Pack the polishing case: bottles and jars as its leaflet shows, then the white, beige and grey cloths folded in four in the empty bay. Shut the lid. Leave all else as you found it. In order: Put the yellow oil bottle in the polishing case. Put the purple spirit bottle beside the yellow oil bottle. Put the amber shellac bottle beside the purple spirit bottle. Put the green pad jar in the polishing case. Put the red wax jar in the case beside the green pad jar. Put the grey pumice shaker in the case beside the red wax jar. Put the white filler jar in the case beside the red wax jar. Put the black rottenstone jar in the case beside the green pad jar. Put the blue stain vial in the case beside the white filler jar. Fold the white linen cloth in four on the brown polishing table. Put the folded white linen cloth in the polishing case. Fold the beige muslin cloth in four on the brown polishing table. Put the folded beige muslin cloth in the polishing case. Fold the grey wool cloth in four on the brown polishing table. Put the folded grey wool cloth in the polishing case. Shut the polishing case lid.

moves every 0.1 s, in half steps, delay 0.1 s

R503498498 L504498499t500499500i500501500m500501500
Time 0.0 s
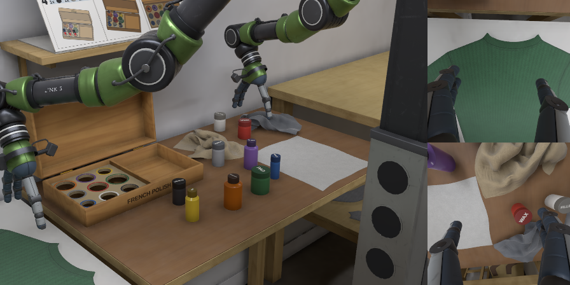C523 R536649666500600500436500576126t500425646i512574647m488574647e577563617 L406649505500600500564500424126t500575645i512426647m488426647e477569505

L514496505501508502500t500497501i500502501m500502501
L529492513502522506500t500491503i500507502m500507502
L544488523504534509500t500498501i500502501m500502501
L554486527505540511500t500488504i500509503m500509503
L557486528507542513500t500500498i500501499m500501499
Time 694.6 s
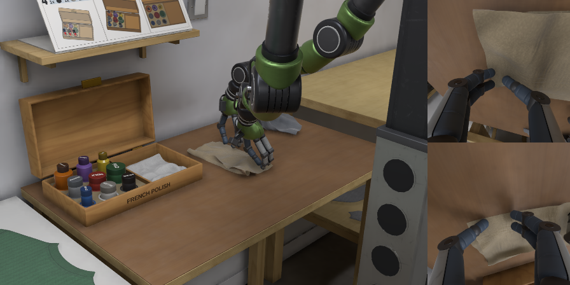C523 R518675661499598480560484422038t500473645i512528647m488529647e585578605 L541675622535594503441519579012t500515645i512485647m488487647e536589526

R494482500t500492502
R498464487501500501500t500488501i500504500m500504500
R506458467503500503500t500492500i500504500
R511464450504498504500t500498499i500505500m500505500
R515474440506498505500i500505500m500505500 Lt500503501
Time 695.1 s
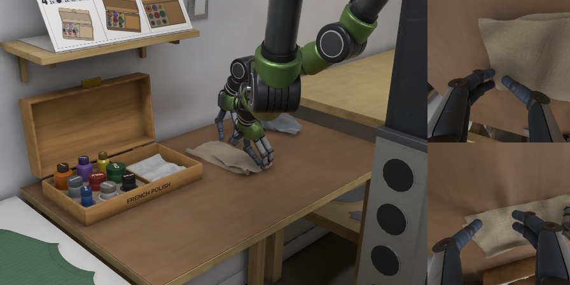C523 R518670659498598481560486421053t500462646i512531647m488532647e587580602 L540675622535594503441520579010t500514645i512485647m488487647e536589526

R515480443506498505500
R510488460m500502500
hold
hold
Lt500502501
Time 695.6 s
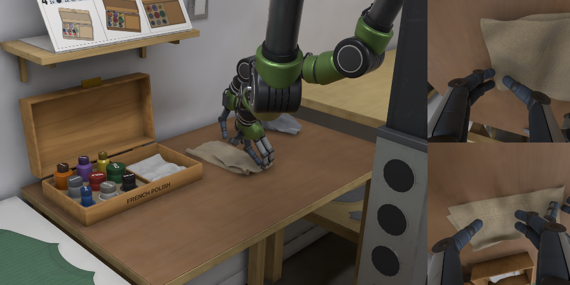C523 R520667651495599484561490422055t500463645i512535647m488535647e596587592 L541675622535594503441519579012t500515645i512485647m488487647e536589526

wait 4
R500498497 Lt500503501
hold
hold
L493488490500500503500
L485474483499500507500
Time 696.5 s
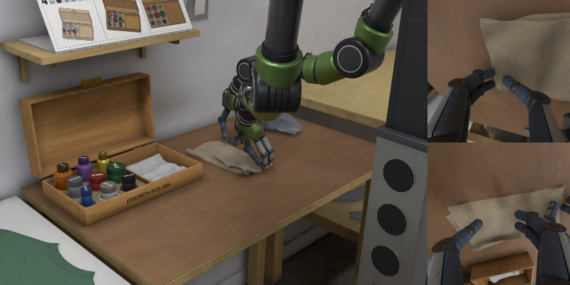C523 R520667651496599484561490422055t500463645i512535647m488535647e596587591 L541675622535594503441519579012t500515645i512485647m488487647e536589526

L470472477502498518500t500502501
R501498496 L459482470502496527500t500499500
R504500490503498500500 L458502469502494530500
R505504483503496500500 L465516473504496525500
R505506480504494501500 L478524482
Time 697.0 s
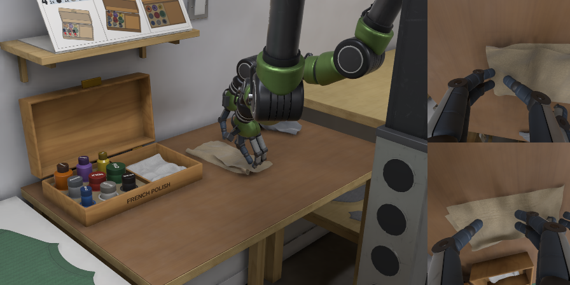C523 R520667650496599484562490422055t500463645i512535647m488535647e596587591 L533672617521598505438510577013t500516646i512485647m488487647e537591519

R506508479503492503500 L488526489
R506512479503492503500 L496518496500498503500
R508514480503492503500 L499510499
R505516483
R504520487 Li500501500
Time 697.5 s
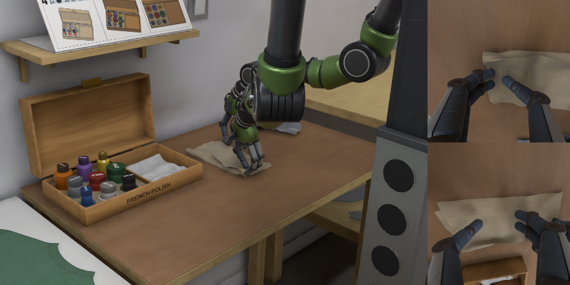C523 R521670646495599486566493425055t500463645i512535647m488535647e599588588 L531675616516599506436506577012t500515645i512485647m488487647e537591518

R504522490
R503524494
R503522494 L500508494t500501500
R503520494i500499500m500499500
R504514496t500504500i500497500m500497500
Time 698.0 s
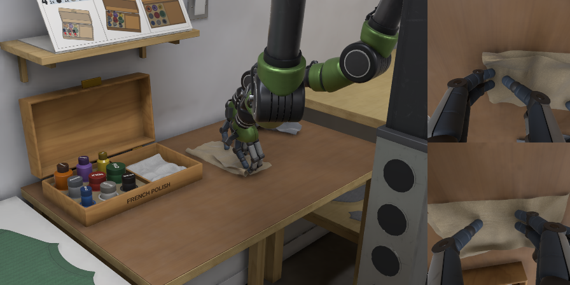C523 R522675644495599486567493426055t500463645i512535647m488535647e599588588 L531675616516599506436506577011t500514645i512486646m488487647e537591518

R504506496t500503500
R505504494t500507499i500495499m500495499
R505504491t500517496i500487497m500487497 Lt500502501
R505504491t500527492i500479495m500479495 Li500501501
R505502491t500528490i500477494m500477494
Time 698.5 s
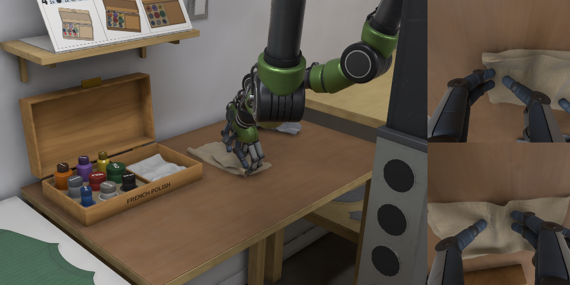C523 R522676644495599487567493426033t500476643i512526645m488526645e600589587 L531675616516599506436506577011t500515645i512486646m488487647e537591518

R505498494t500517494i500484496m500484496
R505498494t500506499i500493499m500493499
R504498496t500496504i500501502m500501502
R504500496t500489506i500507503m500508503
R503500494t500483507i500512504m500513504
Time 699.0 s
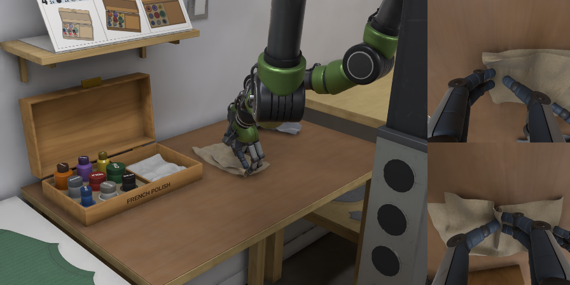C523 R523676643495599486567493426002t500492639i512511643m488510643e601589586 L531675616516599506436506577012t500515645i512486647m488487647e537591518

R504500493t500486505
Ri500508502m500507502
Rt500494502i500505502 Lt500502502
Rt500494501i500504501
Rt500494501
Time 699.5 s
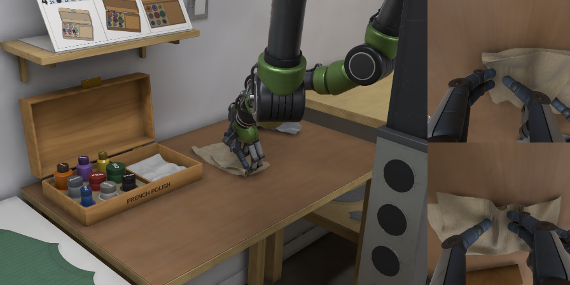C523 R524676642495599487566494426027t500479645i512523647m488523646e602589585 L531675616516599506436506577011t500515646i512486647m488487647e537591518

Lt500502501
Rt500495501
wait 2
R500502500494500495500 Lt500503500
R500502500488498489500t500500501i500498500m500499500
R499500501483498486500t500505499i500495499m500496499
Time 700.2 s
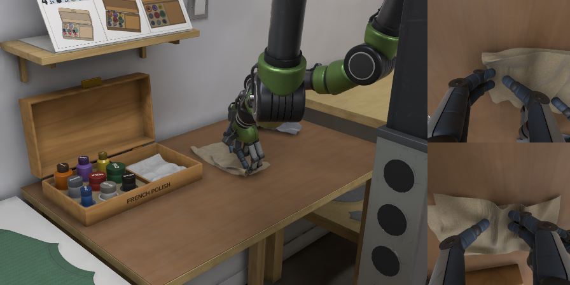C523 R524675642496599485566492426031t500475645i512525647m488523646e601589586 L531675616516599506436506577011t500515646i512486647m488487647e537591518

R500500500481496485500t500499501i500499500m500501501
R501500499484496485500i500501500m500502501
R503498497485498486500t500494501i500504500m500505500 Li500499500
R504500496t500493501m500504500
R505500494496500496500t500492501i500503500m500504500
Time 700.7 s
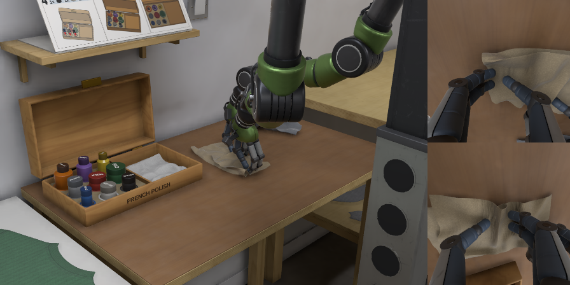C523 R524675642505597475566478429032t500476645i512524647m488524647e595586591 L531675616516599506436506577012t500515645i512486646m488487647e537591518

R507502493500500500500t500491501i500503500m500503500 Lt500502501
R507502493503500503500t500490501i500504500m500504500
R507502493503500503500t500490501i500504500m500504500
R505504494503500503500t500490501i500504500m500504500
R505506494504500504500t500491501
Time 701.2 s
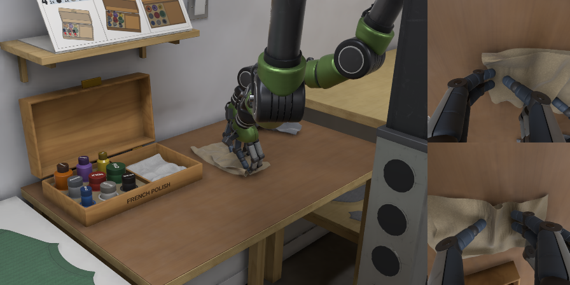C523 R525674641504597475566479428044t500469645i512529647m488530647e596587591 L531675616516599506436506577012t500515645i512486646m488487647e537591518

R505508494507502507500
R505510494513502510500t500493501 Li500499501
R505512494514502511500 Lt500502502
R503514494516502512500
R503514494515502514500
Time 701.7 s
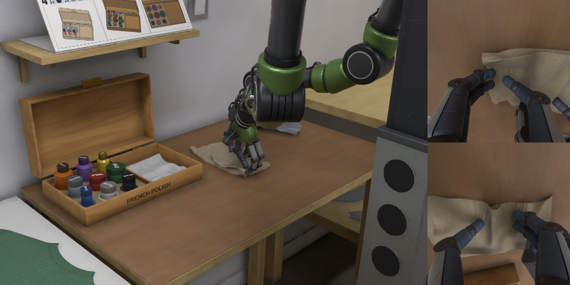C523 R525675640498599483567489426049t500466645i512531647m488532647e601589586 L531675616516599506436505577012t500515646i512486646m488487647e537591518

R504514496510502510500 L500500494i500499501
R503512497t500501501i500498500m500498500 L498492493
R501510499t500507499i500494499m500494499 L496484493
R499508501t500518495i500487497m500486497 L494476495t500504500i500497500m500497500
R499508501t500528490i500478494m500479494 L491474495t500502499
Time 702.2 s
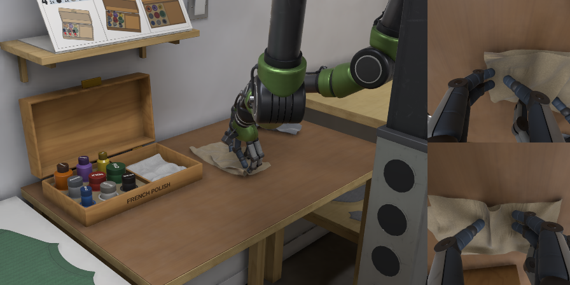C523 R525676640492599489566497425043t500469645i512529646m488528646e605591583 L530674615516599506436506577014t500517647i512485647m488486647e537591517

R499506501499500499500t500528489i500477494m500478493 L490474493i500499500
R497504503t500516495m500485496 L487478490t500503499i500496500m500495500
R497500503t500505500i500493499m500493499 L486480489t500502499i500497499m500496500
R497498503499500499500t500496504i500500502m500501502 L484484491t500505500i500494500m500494500
R497500503t500489507i500507504m500507504 L486486492t500504500i500496500
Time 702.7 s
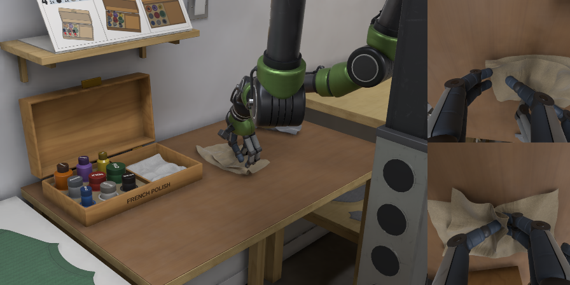C523 R524677641493599488566496425000t500495637i512509642m488508642e603590584 L528669614516599506436506577023t500520646i512481647m488481647e537592514

R497500503t500484507i500511504m500512504 Li500497500
R497502503t500489505i500510504m500509503 L496496496
R497502503499500499500t500492503i500509504m500505502
R497504503t500493503i500508504
Rt500493503
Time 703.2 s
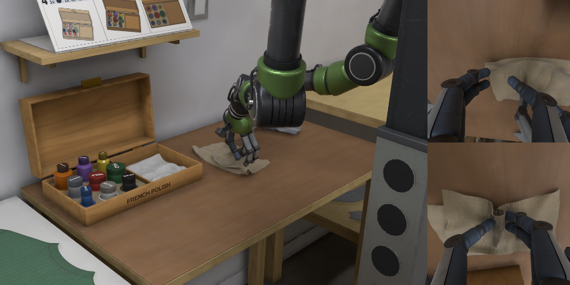C523 R523676642494599488566495425017t500483644i512516645m488519646e602590585 L526668613516599506436506577030t500524646i512477647m488477647e537592513

Ri500507503
Rt500494502
Rt500494502i500506502
Rt500494502i500506502
Rt500493502
Rt500501500i500499500m500497499 L490496507t500503500i500496500m500496500
R500508500499500499500t500507498i500493498m500493498 L472494518501500501500
R499508501497500497500t500516493i500486495m500487495 L457490531500498503500t500506500i500494500m500493500
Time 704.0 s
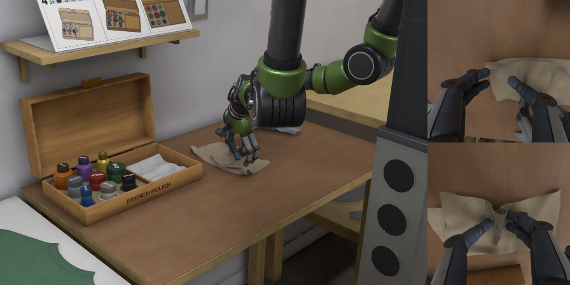C523 R523676643494599487566495425021t500481645i512519647m488519647e601589586 L526668613516599506436506577031t500525646i512476647m488476647e537592513

R497508503t500524488i500479492m500481493 L447490538502496504500t500505500i500495500m500495500
R497502503t500523487i500480492m500482492 L445492544t500507500i500494500m500494500
Rt500516491m500486494 L446498546i500495500m500495500
Rt500516492m500486494 L453508547t500506500i500494500m500494500
R500496497501500501500i500485494 L458518548501500501500t500505500i500495500m500495500
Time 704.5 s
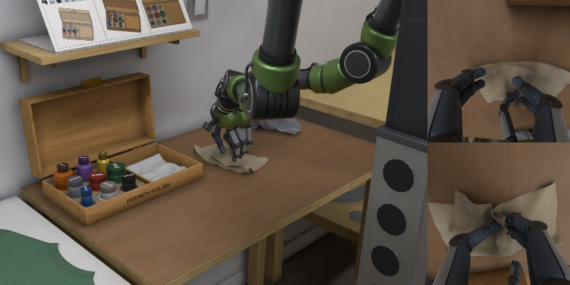C523 R522677644495599486566493425000t500495639i512507643m488507643e600589587 L516667621514599506435505576048t500533646i512468647m488468647e534590522

R500494497503500503500t500512495i500489496m500489496 L469530539
Rt500509497i500491497m500492497 L480542525
Rt500504500i500495499m500496499 L492544512501500501500
R501496499501500501500t500504499 L497538503
Rt500505498i500494498m500494498 L501526499
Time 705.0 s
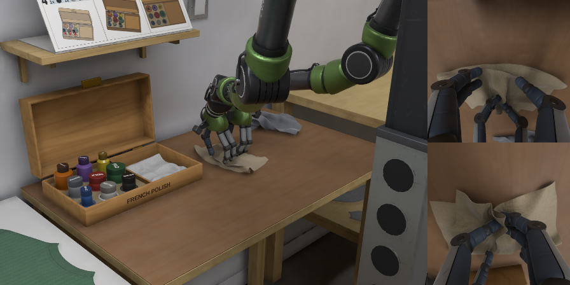C523 R522676644494599487566494425000t500495641i512508645m488508644e600589586 L509673629514599507435504576057t500538646i512464647m488464647e530586533

R501498499i500493497 L501514499
Lt500497500i500502500m500502500
L500510497t500492499i500507499m500506499
L499510499t500484497i500513498m500513498
Rt500506498 L497510500t500475493i500521496m500519496
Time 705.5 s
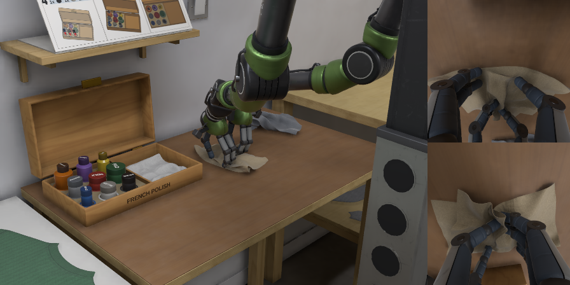C523 R523676643494599488566495425000t500495642i512508645m488508645e601589586 L509676630513599508435503576053t500535645i512464646m488465647e530585535

L497508500t500474491i500522495m500521494
L496506502499500499500t500485496i500516498m500514497
Rm500493497 L496502502t500496500i500507500m500506499
Ri500492497 L496500502t500508505i500496503m500495503
L496502502t500515506i500490504m500489504
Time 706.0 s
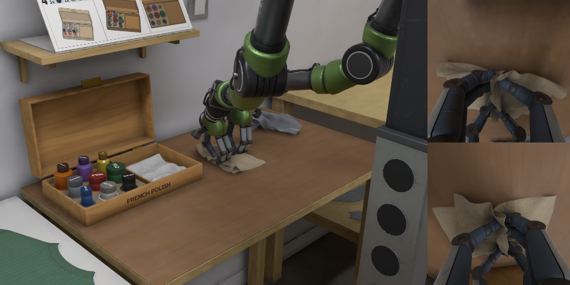C523 R522676644494599488566495425000t500495642i512508645m488508645e601589586 L508677631514599507435504576004t500508639i512487642m488487642e529584537

L496502502t500516506i500488505m500488504
L496504502499500499500t500510504i500491504m500494502
L497506500t500508503i500492504
L497508500t500508503i500492503
Lt500508503
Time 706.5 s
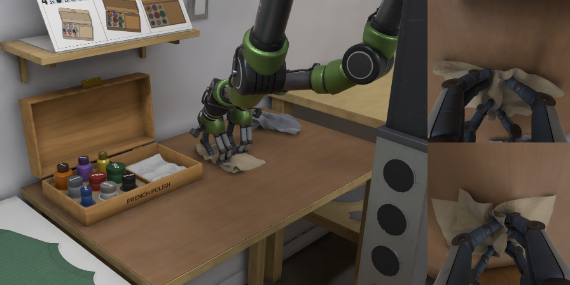C523 R523676643494599488566495425000t500495642i512508645m488508645e601589586 L507676632514599506435504576025t500520644i512480645m488477646e528583539

Lt500508502i500493502
Lt500509502
Li500494502
Lt500509502
Lt500509502
L501510493499500499500t500503501i500500501m500503500
L500510494t500495499i500504499m500505499
L498510496497500497500t500486495i500511497m500511497
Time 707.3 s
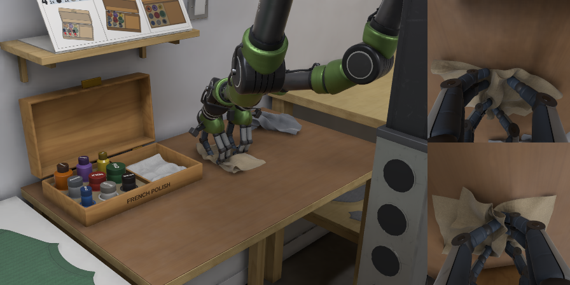C523 R523676643494599488566495425000t500495642i512508645m488508645e600589586 L507676632514599506435504576029t500523645i512477647m488477646e528583540

L499510499t500476490i500519493m500517494
L497508500497500497500t500474487i500522492m500519492
L496504502t500482491i500517494m500516494
L496500502499500499500t500487494i500513496
Lt500487494i500513496m500514495
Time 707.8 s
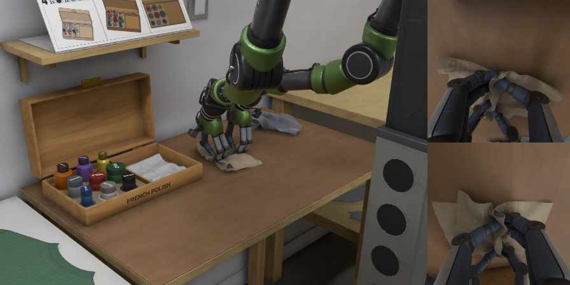C523 R522676644494599488566495425000t500495642i512508645m488508645e601589586 L506677633516599505435507576000t500505638i512491642m488490643e527581542

L499498499t500486493i500514495
Lt500485492m500515493
L500498497501500501500t500484492i500515494m500516493
L500496497
hold
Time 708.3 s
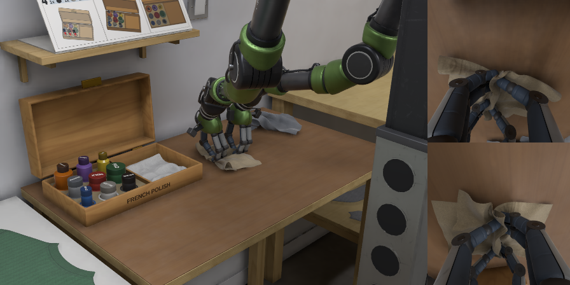C523 R522676644494599488566495425000t500495642i512508645m488508645e601589586 L506676634516599505435507576000t500505640i512491643m488490644e527581543

L500496497501500501500t500483491i500516493m500517492
L500496497
L500496497501500501500
R501498499t500508496i500491496m500492497 L500496497501500501500i500517492m500518492
R503488497501502501500t500511495i500489495m500489496 L503486494501502501500t500483490
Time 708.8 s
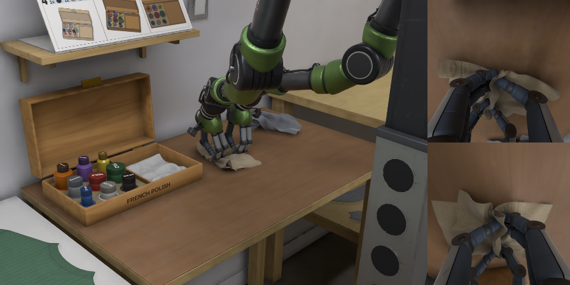C523 R522676644494599488566495425000t500495642i512508645m488508645e601589586 L506676633515599505435506576000t500505640i512491644m488490644e527582541

R504474496501506501500t500513493i500486494m500487494 L505474491501506501500
R505462494500508503500t500516491i500484493m500485493 L510464487501508501500
R507458493500510503500t500519489i500482491m500483491 L509460484501508501500
R507456493t500521487i500480490m500481490 L511458483502508504500
R507456490501506501500 L511458483
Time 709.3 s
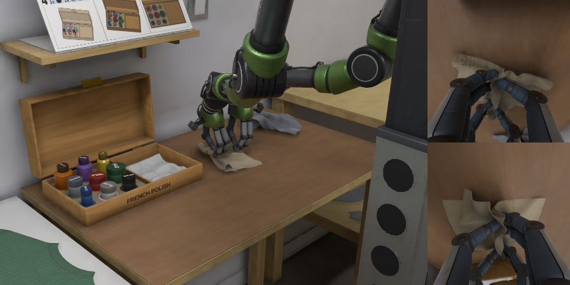C523 R523670643492599488563496422000t500495642i512507645m488507645e603590584 L507670632514599506438504578000t500505640i512491644m488490645e529584536

R508456488501502501500 L512458481501502501500
R510458487503500503500 L509458481501498501500t500482490i500517492
R512458484503498503500t500521487 L509458478501496501500
R511458483501496501500 L509458478501496501500
R512460481501496501500 L512460476501496501500
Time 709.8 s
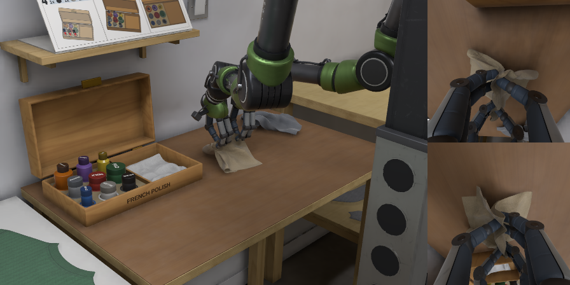C523 R525661640490599490562498422000t500495642i512506645m488507645e608591580 L509661628512599507438502579000t500505640i512491644m488490645e531588528

R514460480501496501500 L512462476501496501500m500518491
R513462477501496501500 L513464474503494503500
R515464475501496501500 L513464471
R515466473503496503500 L515468467501496501500
R517470470 L514470464501496501500
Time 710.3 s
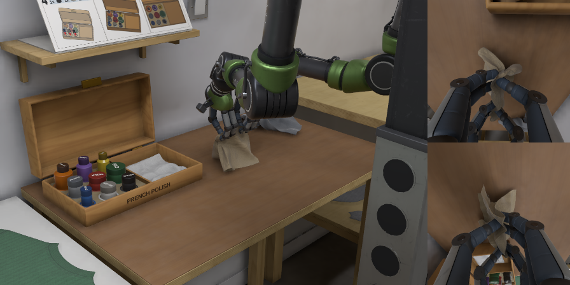C523 R527653636489599491564500423000t500495642i512506645m488507645e613592576 L512654624511599509436500577000t500505641i512491644m488490645e533590521

R517472467503498500500 L516474463
R519476465503498500500 L517476461501498501500
R517478464501498501500 L517478461501498501500
R519480463501496501500 L517480458501498501500
R517480464 L517480458501496501500
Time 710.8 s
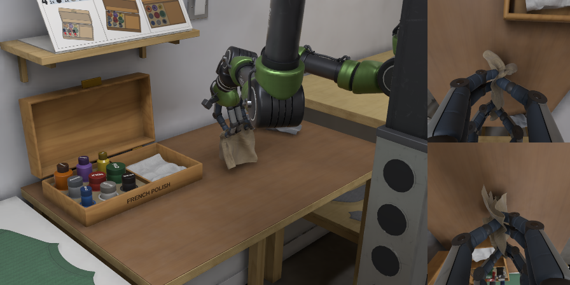C523 R530648629488599492566502425000t500495642i512506645m488507645e619593571 L515648616510599511434498576000t500505641i512491644m488490645e536592513

R519480463501496501500 L516480460
R517482467 L516484463501498501500
R516484471501498501500 L513486468501498501500
R511490483 L508490477
R507494490
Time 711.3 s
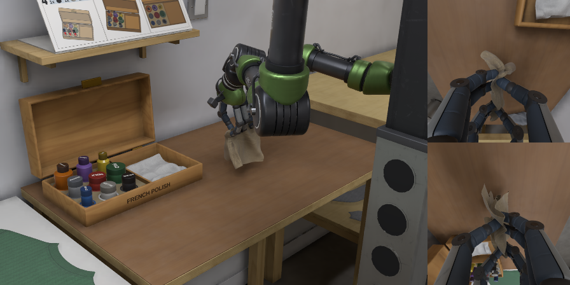C523 R533644622487599493567503426000t500495642i512506645m488507645e625593567 L519645609509599512433497574000t500505641i512491644m488490645e537593504

hold
hold
hold
L500500497
hold
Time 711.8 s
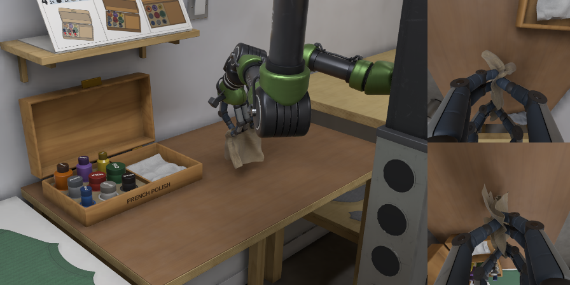C523 R534644622487599493567503426000t500495642i512506645m488507645e626593567 L519644608509599512433497574000t500505641i512491644m488490645e537593503

hold
hold
hold
hold
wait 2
R495500485501500501500 L495500482
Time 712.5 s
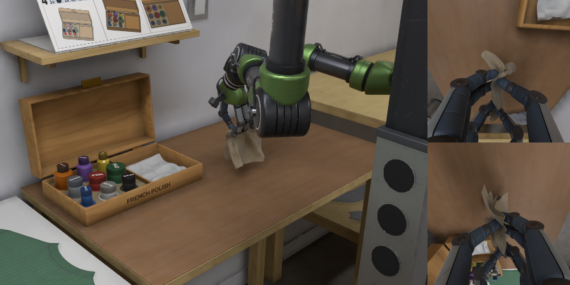C523 R534644622487599493567503426000t500495642i512506645m488507645e626593567 L519644608509599512433497574000t500505641i512491644m488490645e537593503

R490500466501498501500 L489500465500498503500
R486498448503498503500 L484498444
R482496437503496503500 L479498431503496503500
R479496431503496503500 L478498427503496503500
R480496434503496503500 L478498430503496503500
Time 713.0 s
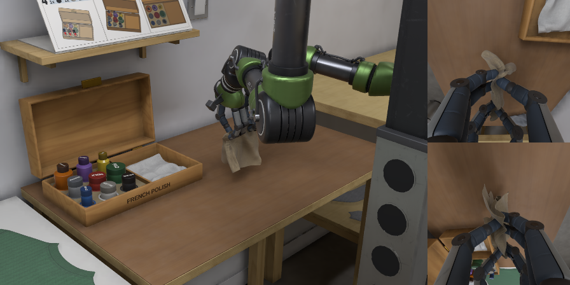C523 R531644613486599494568505427000t500495642i512506645m488507645e628593566 L516644600507599513432495573000t500505641i512491644m488490645e538593496

R483498443 L481498438
R486498454501498501500 L486500451501498501500
R492500471 L490500466
hold
hold
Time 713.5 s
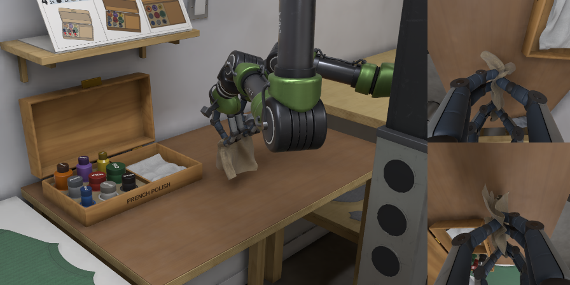C523 R527643603485599495569507428000t500495642i512506645m488507645e630593566 L513644590506599515431494572000t500505641i512491644m488490645e541592485

hold
hold
B500501500
B500508500
B500522500
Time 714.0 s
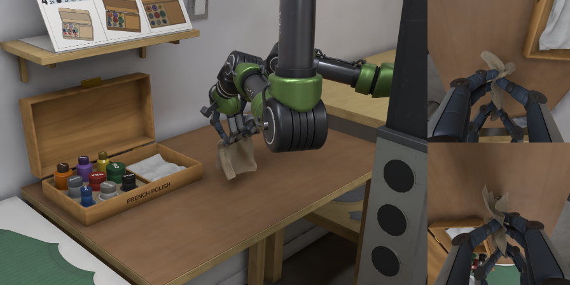C523 R527643603485599495569507428000t500495642i512506645m488507645e630593566 L513643589506599515431494572000t500505641i512491644m488490645e541592484

B500537500
B500547500
B500553500
B500553500
B500548500
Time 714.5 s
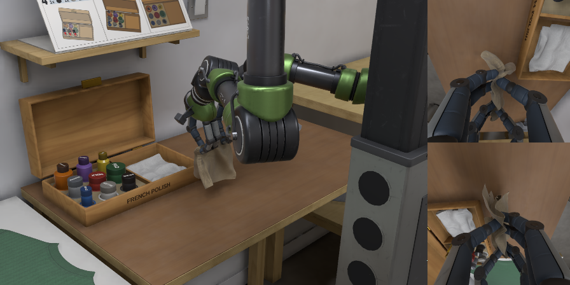C523 R510643588485599495569507428000t500495642i512506645m488507645e615593554 L495643574506599515431494572000t500505641i512491644m488490645e526592471

B500537500
B500522500
hold
hold
L504500504500500503500
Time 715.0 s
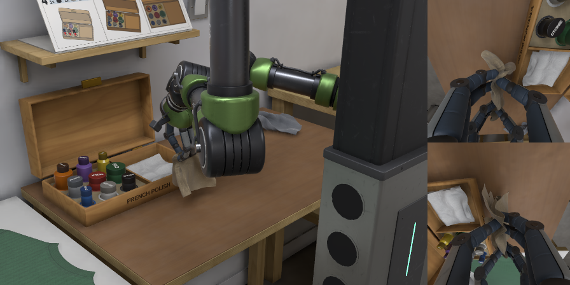C523 R499643579485599495569507428000t500495642i512506645m488507645e602593542 L485643565506599515431494572000t500505641i512491644m488490645e513592461

hold
hold
hold
hold
hold
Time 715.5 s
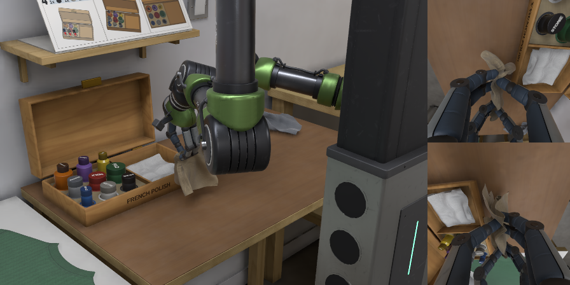C523 R500643580485599495569507428000t500495642i512506645m488507645e603593543 L485643566506599515431493572000t500505641i512491644m488490645e514592461

hold
hold
hold
hold
R501500499
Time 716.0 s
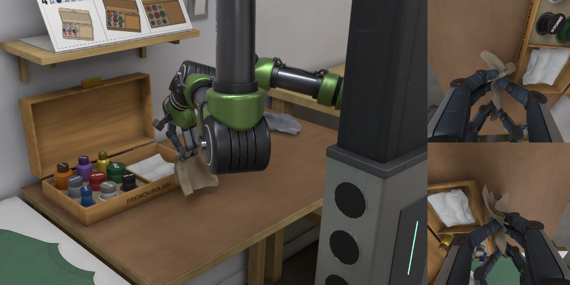C523 R500643580485599495569507428000t500495642i512506645m488507645e602593543 L486643566505599515431493572000t500505641i512491644m488490645e513592461

R497500500 L497500500
R488506510504500501500 L486504509502500504500
R474512522507500504500 L474510522504500507500
R461518535511500505500 L459518532505500510500
R453520541511500505500 L452522540506498511500
